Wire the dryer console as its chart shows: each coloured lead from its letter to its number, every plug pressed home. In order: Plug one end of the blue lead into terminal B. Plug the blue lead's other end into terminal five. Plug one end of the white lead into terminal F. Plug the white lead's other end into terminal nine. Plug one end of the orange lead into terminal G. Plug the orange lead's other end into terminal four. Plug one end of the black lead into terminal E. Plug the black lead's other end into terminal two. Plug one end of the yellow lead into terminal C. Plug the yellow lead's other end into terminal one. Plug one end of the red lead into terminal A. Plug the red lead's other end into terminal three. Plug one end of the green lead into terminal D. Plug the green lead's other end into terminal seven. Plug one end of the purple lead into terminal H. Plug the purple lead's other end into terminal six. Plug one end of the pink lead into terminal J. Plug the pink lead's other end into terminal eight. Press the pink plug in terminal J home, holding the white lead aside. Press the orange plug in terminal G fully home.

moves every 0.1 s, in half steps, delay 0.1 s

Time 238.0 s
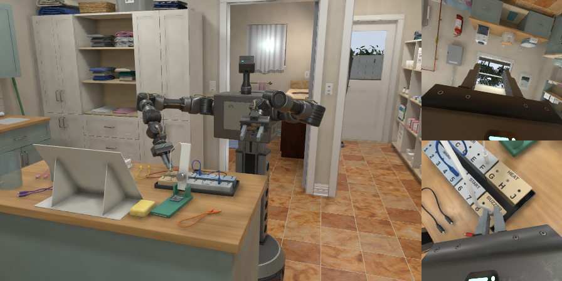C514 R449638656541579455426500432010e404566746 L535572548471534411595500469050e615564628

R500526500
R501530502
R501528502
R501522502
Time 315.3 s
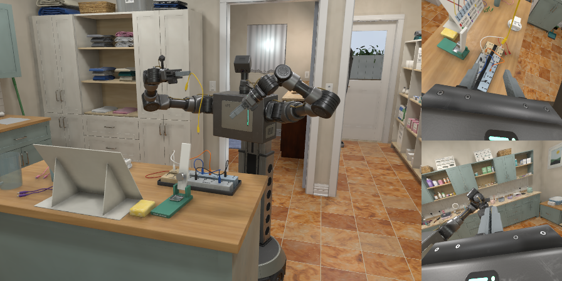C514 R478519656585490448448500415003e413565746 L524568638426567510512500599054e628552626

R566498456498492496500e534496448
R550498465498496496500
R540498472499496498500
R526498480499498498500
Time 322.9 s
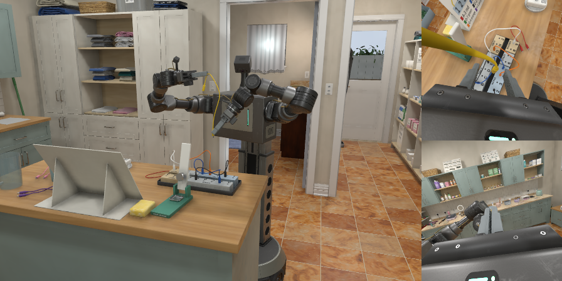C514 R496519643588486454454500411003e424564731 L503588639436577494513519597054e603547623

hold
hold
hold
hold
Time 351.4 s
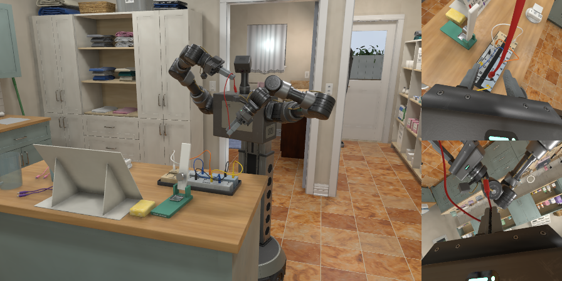C514 R527524640583547471544477587003e457518727 L519586632433574501499498600053e623554624

hold
hold
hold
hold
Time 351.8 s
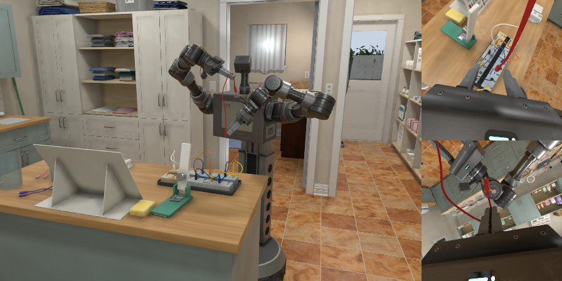C514 R527524640583547471544477587003e457518727 L519586632433574501499498600053e623554624

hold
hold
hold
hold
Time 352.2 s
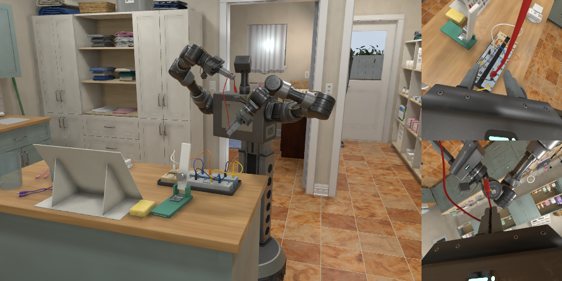C514 R527524640583547471544477587003e457518727 L519586632433574501499498600053e623554624

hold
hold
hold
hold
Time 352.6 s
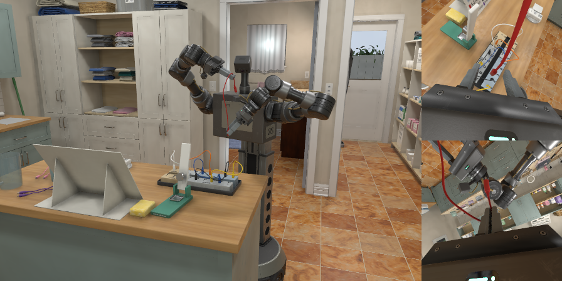C514 R527524640583547471544477587003e457518727 L519586632433574501499498600053e623554624

L500500500500500500460
L500500500500500500460
L500500500500500500460
hold
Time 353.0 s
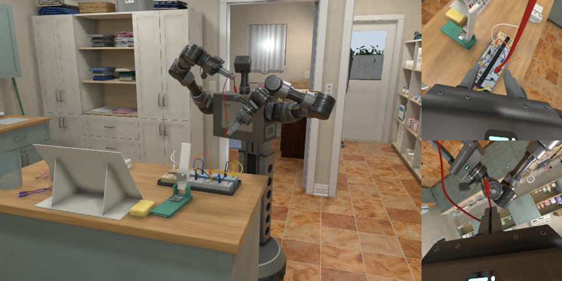C514 R527524640583547471544477587003e457518727 L519586632433574501500498600046e623554624

L500500500500500500461
hold
hold
hold
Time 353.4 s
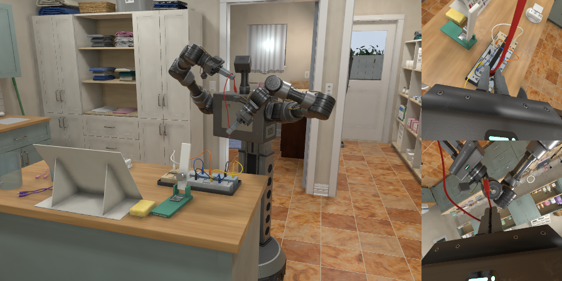C514 R527524640583547471544477587003e457518727 L519586632433574501500498600010e623554624

hold
hold
R498506501 L500504500
R496516502 L502514495
R488544503 L504536485
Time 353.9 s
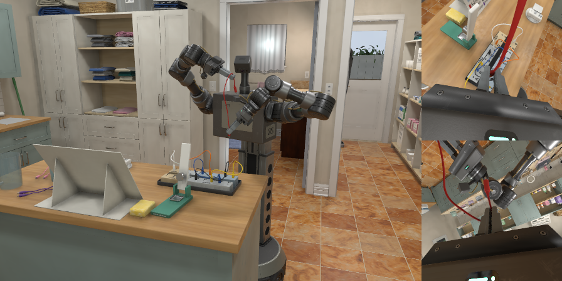C514 R527524640583547471544477587003e457518727 L519586632433574501500498600010e623555624

R481570502 L508558473
R473600503 L512580462498500501500
R469616505 L514594457
R468628507 L514602457496498500500e527550501
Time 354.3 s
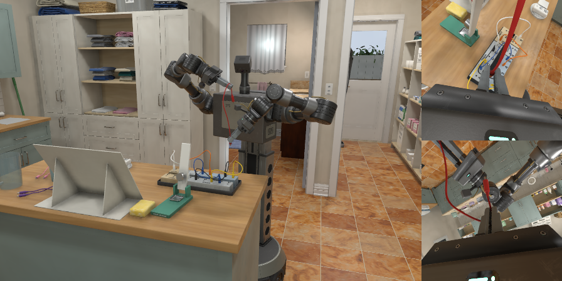C514 R523537640583547470544477587003e449523728 L521597627433574501500499600010e626562623

R468628507 L507598462
R469630509 L496594471
R468622507 L483586481
R472610506 L476580491
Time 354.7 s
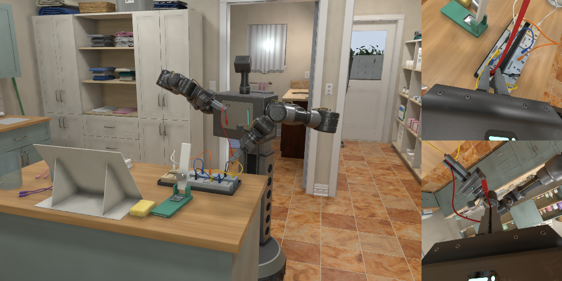C514 R517564642583547470544477587003e438535728 L522618618433574499499500600010e630572623

R476588506 L475570498
R486554504 L483552501
R495526502 L493534503
R499510503 L498520501
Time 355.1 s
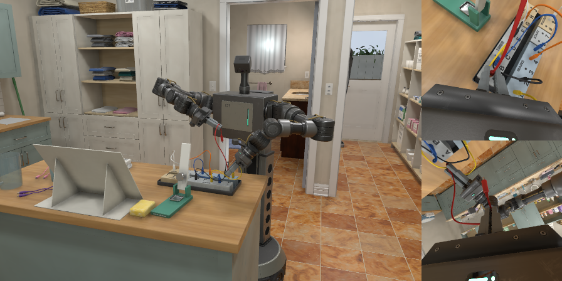C514 R512583642583547471544477587003e433544728 L517633617433574499499500600010e626580622

L500510500
hold
hold
hold
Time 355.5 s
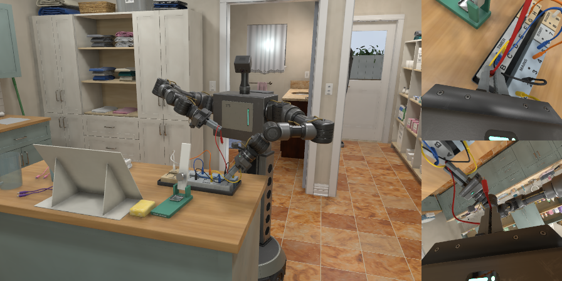C514 R512585643583547471544477587003e433545728 L517636617433574499499500600010e625582622

hold
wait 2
L502500499
L504502498
L504506500
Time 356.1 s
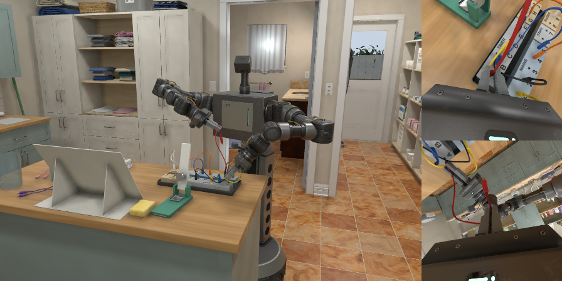C514 R512585643583547471544477587003e433544728 L517636617433574499499501600010e625582622

L503508501
L500514500
L500520500
L498526501
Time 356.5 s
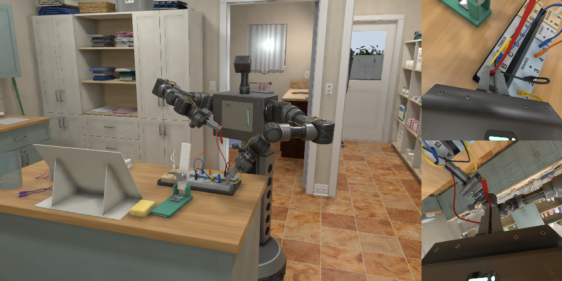C514 R512585643583547471544477587003e433544728 L518638617433574499499501600010e626583622

L504534500
L504528500e500504500
hold
L504510500
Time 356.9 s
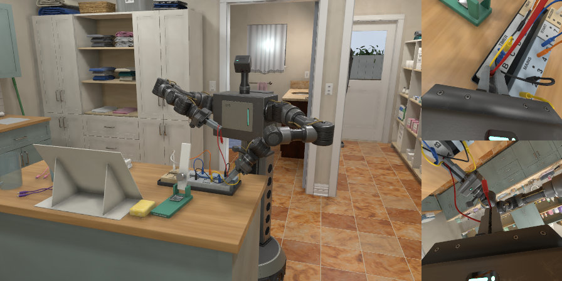C514 R512584643583547471544477587003e433544728 L517640617431573498499501600010e626585622

L504502500
hold
hold
hold
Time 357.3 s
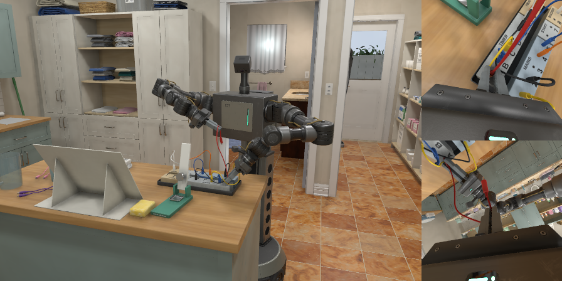C514 R511585643583547471544477587003e433545728 L517640617432574499499500600010e626584622

hold
hold
L500500500500500500500
hold
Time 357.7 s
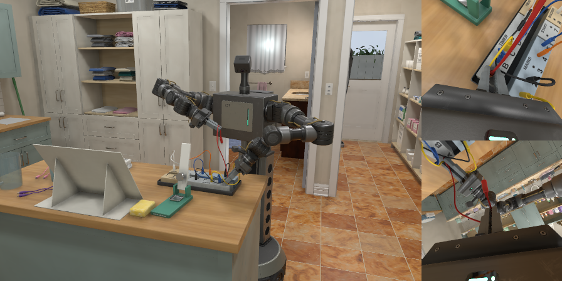C514 R511585643583547471544477587003e433544728 L517640617432574499499501600010e626584622

hold
hold
L500500500
hold
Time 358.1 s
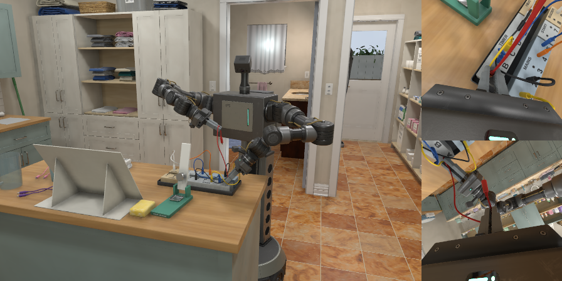C514 R512585643583547471544477587003e433544728 L517640617432574499499501600010e626584622

hold
hold
L500500500500500500512
hold
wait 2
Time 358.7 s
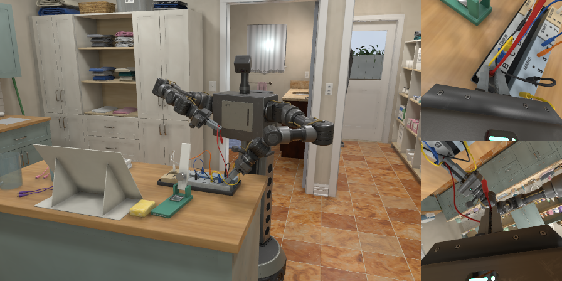C514 R512585643583547471544477587003e433544728 L517640617432574499499501600020e626584622

hold
L503498501
L505494502
L507480501499500498500
L509460500
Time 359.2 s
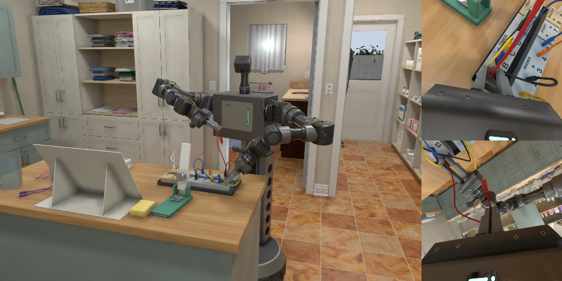C514 R511585643583547471544477587003e433544728 L518640617432574499499501600022e626584622

L515434500
L524412500
L530396504500502500500
L534390509501504502500
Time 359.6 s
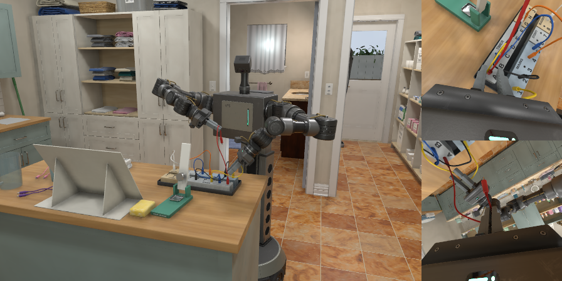C514 R511585643583547471544477587003e433544728 L521627617433574498499501600022e629578623

L527388523502508504500e525446513
L519390540502514504500
L509390560501522506500
L503394571501526508500
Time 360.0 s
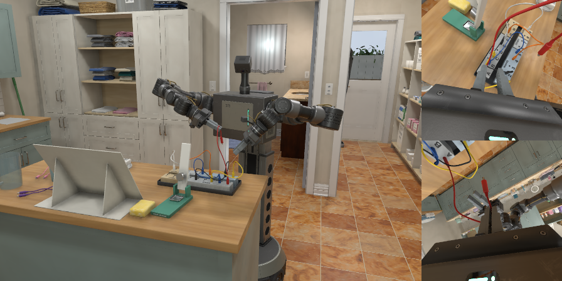C514 R512585643583547471544477587003e433545728 L527604622431572503504501600022e635567625

L499406568503526507500
L498422560503524507500
L498450540502516505500
L499472522502510504500
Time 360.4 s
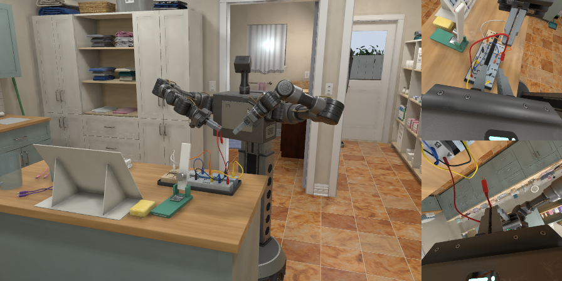C514 R512585643583547471544477587003e433545728 L527585635429568515521500598022e634560626

hold
L499496503
hold
hold
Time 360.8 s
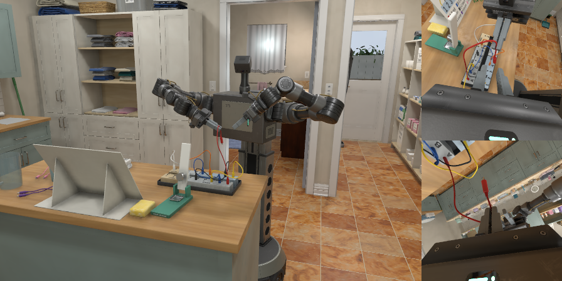C514 R512585643583547471544477587003e433545728 L527581638428567519526500597022e634559626

L495506502502500495513
L487518506506498489500
L476536510511496476500
L465552515515496465500e416472482
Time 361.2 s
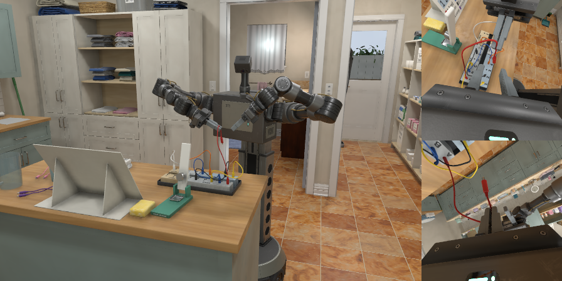C514 R512585643583547471544477587003e433545728 L526584639432571520525496597035e631559625

L458558518514494461500
L454556520510492463500e404468490
L458546523505494476500e422474497
L459532522502498488500e445486498
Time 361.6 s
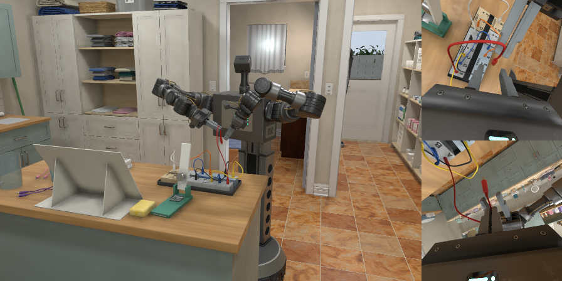C514 R511585643583547471544477587003e433544728 L516595642452584525517481597035e613553622

L472520516e467496499
L484510509
L493502505
L498500501
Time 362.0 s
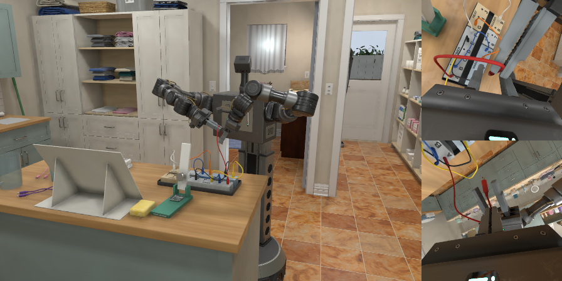C514 R512585643583547471544477587003e433545728 L511599645454585525516480597035e604551622

hold
hold
L500500500500500500465
hold
R500500500
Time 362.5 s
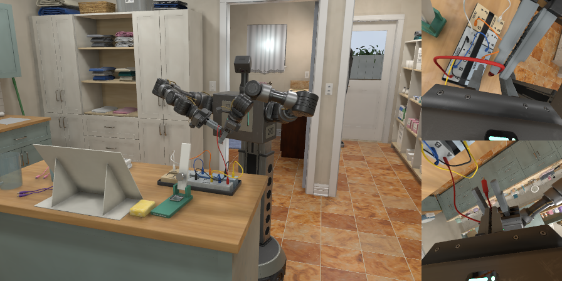C514 R512585643583547471544477587003e433545728 L511599645454585525516480597030e604551622

L501500502
hold
hold
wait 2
R500500500500500500540
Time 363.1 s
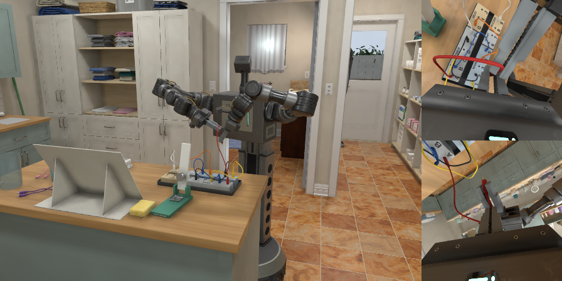C514 R512585643583547471544477587003e433545728 L511599645454585525516480597010e604551622

R500500500500500500540
R500500500500500500540
R500500500500500500540
R501498502500500500530
hold
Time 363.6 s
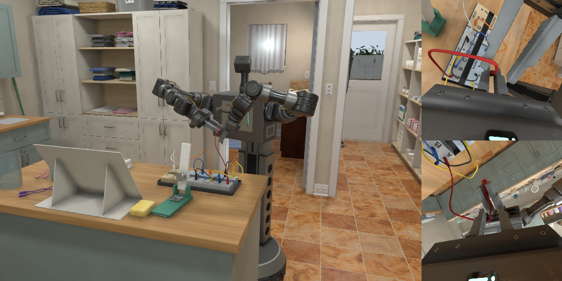C514 R512585643583547471544477587034e433545728 L511599645454585525516480597010e604551622

hold
R500500500
R498500501
R495498502
R482488508 L500502500
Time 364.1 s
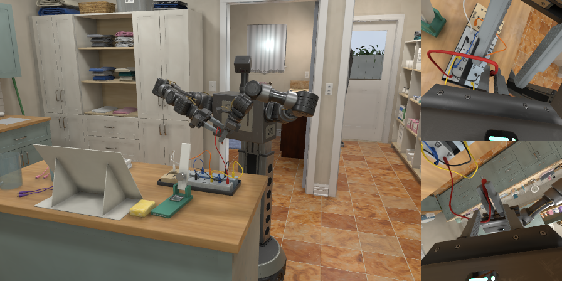C514 R512585643583547471544477587050e433545728 L511599645454585525516480597010e604551622

R466478513 L500508500499500503500
R450468520498502501500 L502524499494504507500
R433464527498504501500 L507546495490506513500
R420466533497512499500 L506568493486508517500
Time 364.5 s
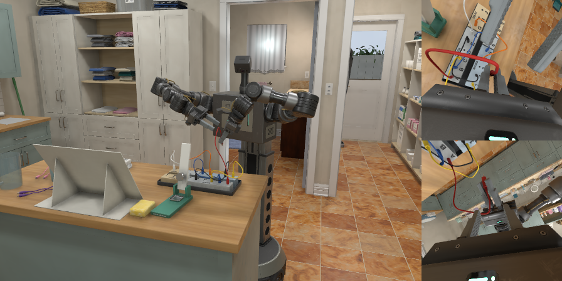C514 R505581645583547470544477587050e430543732 L511601645452584524518482597010e605553621

R408474538497522499500 L505584491483510521500
R396482546496532500500 L496590495484510518500
R388492549494538501500e446490615 L486586502488506512500
R383496553492542501500 L478578505492502506500
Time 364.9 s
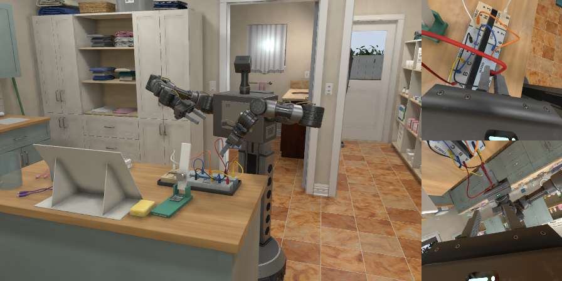C514 R486575652578546457557479580050e419540750 L512618643443580519526496596010e612566619

R382496554492542501500 L477570508
R380496555492544501500 L481558506
R383498553495544502500 L488542503e488520497
R382498554495544502500 L496528500
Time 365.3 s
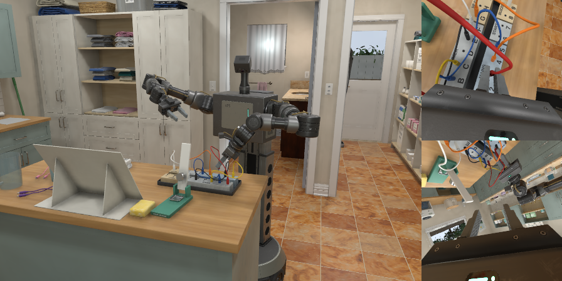C514 R461574663560543432579484559050e409541775 L507633645441579517527500596010e608576618

R381496556493544505500e492514606 L500514500
R379498557493544505500e498516601
R381496556493544505500
R379496557496546506500 L500500500
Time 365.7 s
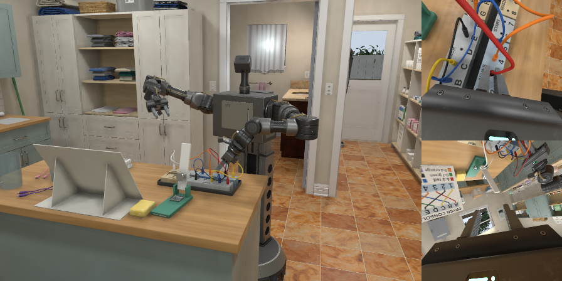C514 R436574675534540415594488532050e407545798 L507637645441579517527500596010e607577618

R377496558497546508500
R378496560497546508500e508524568
R380498559497546508500e510520557
R380496559497546508500e509522551
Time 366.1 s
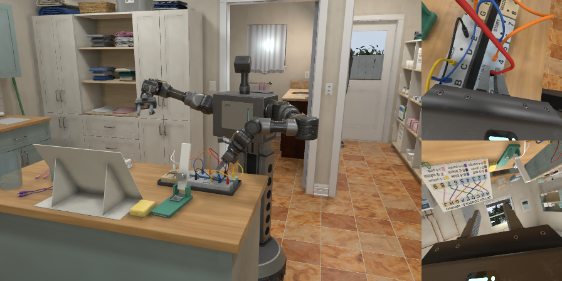C514 R410573687503538407600493500050e408551814 L507637645441579517527500596010e607578618

R379496562497544508500e508524544
R388496558499542507500e507516532
R403498549499536507500
R432496534500526504500
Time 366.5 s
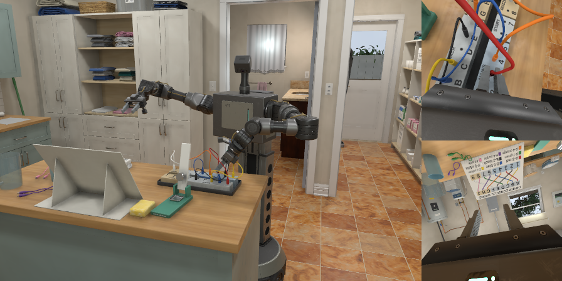C514 R385573700472535411595498469050e409556824 L507637645441579517527500596010e607577618

R460498519501516502500
R482498508501508502500
R495500502
hold
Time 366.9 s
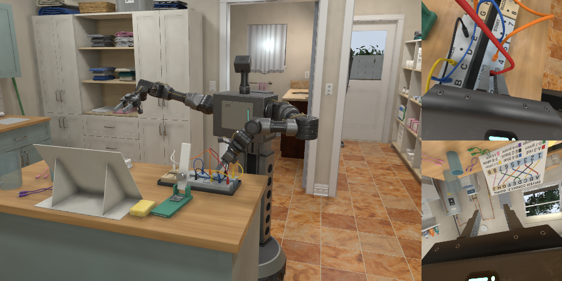C514 R375572705460534415590500457050e410557826 L507637645441579517527500596010e607577618

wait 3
R502498499
R502498499
hold
hold
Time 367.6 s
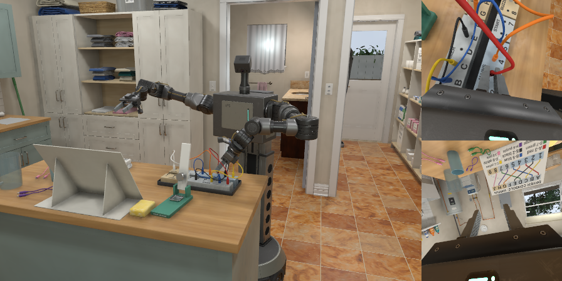C514 R375572705459534415590500457050e410557825 L507637645441579517527500596010e607577618

L502504499
L503508501
L503514501
L502520499
L500526500
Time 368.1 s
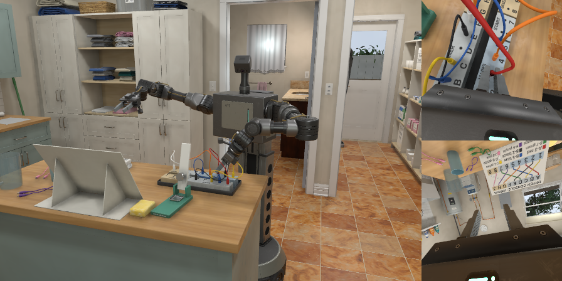C514 R375572705459534415590500457050e410557825 L507638645441579517527500596010e607578618

L502532499
L504528500
R500502496 L504522500
L504510500
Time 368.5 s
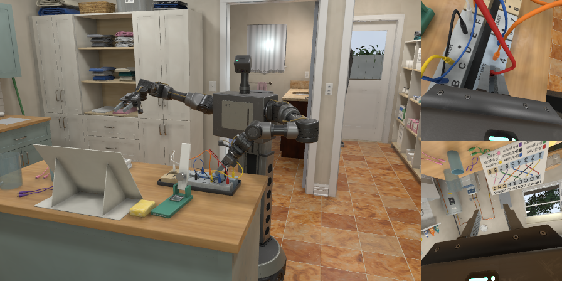C514 R375572705459534415590500457050e410557825 L506641645440578516527500596010e608581619

L504502500
L504500500
hold
hold
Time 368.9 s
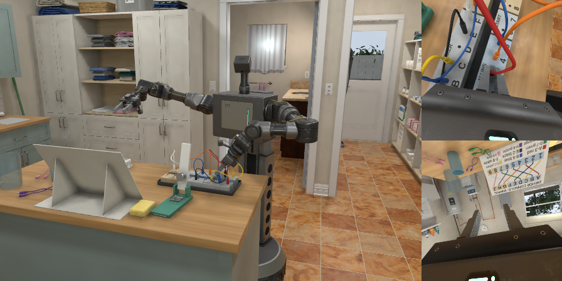C514 R375572705459534415590500457050e410557825 L506641645441579517527500596010e607581618

hold
L500500500500500500500
hold
hold
hold
